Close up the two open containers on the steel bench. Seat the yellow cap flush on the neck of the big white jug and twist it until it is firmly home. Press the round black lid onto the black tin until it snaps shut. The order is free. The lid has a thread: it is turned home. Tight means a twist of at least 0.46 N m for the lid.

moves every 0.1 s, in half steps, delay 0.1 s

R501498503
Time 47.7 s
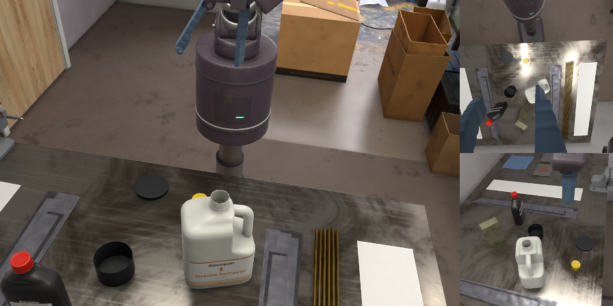C542 R507627472500600501600500494116e510545529

R494510508
R485530517
R474554525498500499500
R465574530
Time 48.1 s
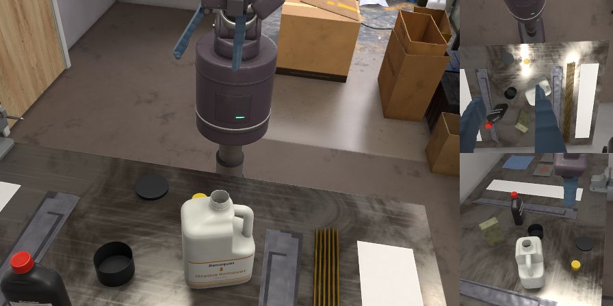C542 R505634475501600501600500495116e508546532

R460588536498498499500
R459592538497498501500
R459590538
R459590538496498500500
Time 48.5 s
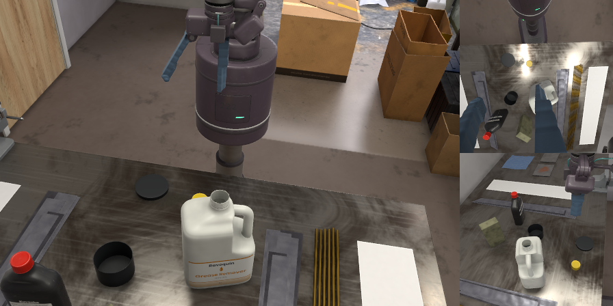C542 R497652481501600500600499496116e503549535

R459592538
R459590538496498500500
R459592538494496499500
R459592538490494497500
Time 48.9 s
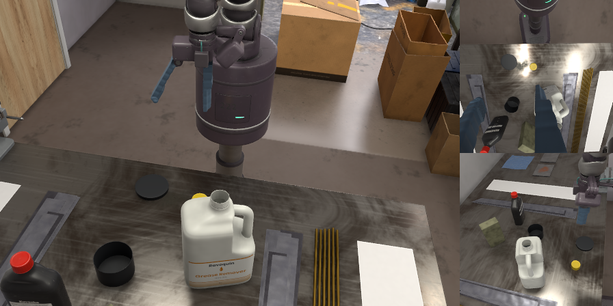C542 R488673489503600498600497498116e494556537

R458590537488494497500
R458590537487492496500
R459592538485490495500
R460592536480488495500
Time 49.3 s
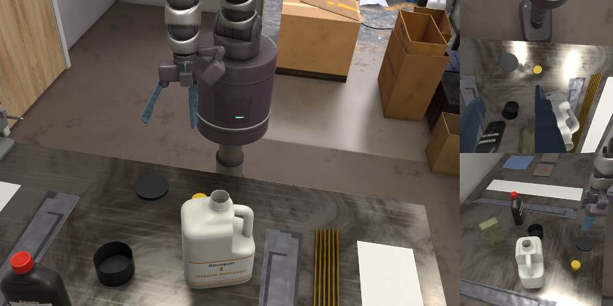C542 R478696497508599488600492505116e475570541

R460592536478486494500
R459592538477484493500
R458592535473484491500
R462590537471482491500
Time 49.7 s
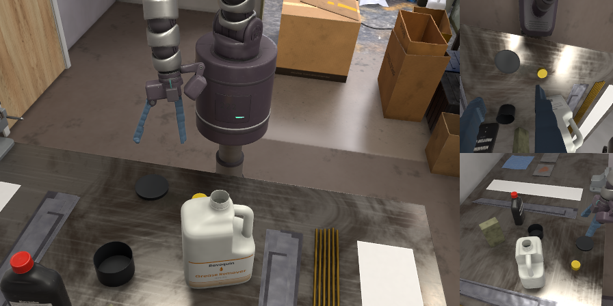C542 R471715503516595475598488517116e458583547

R462588537474482490500
R460588536474482490500
R464578534477484493500
R474564530483488494500
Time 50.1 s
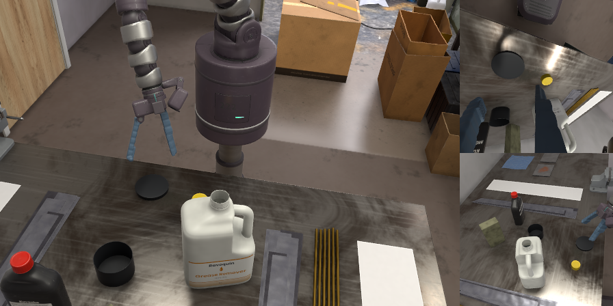C542 R463734510529586458593485534116e431613570

R482550524487490496500
R482550524488490497500e493570541
R487546523489490495500e481542502
R482542518490492497500e475528488
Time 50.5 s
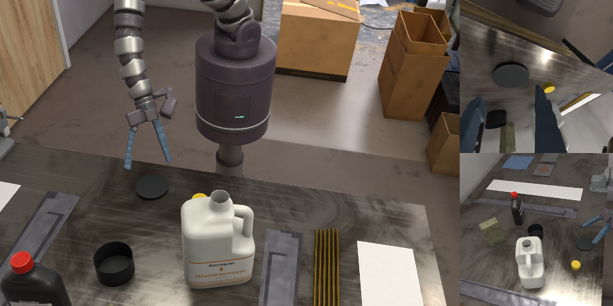C542 R459746515538578450589484543116e427637591

R488524507493494501500e481514484
R496510505
hold
hold
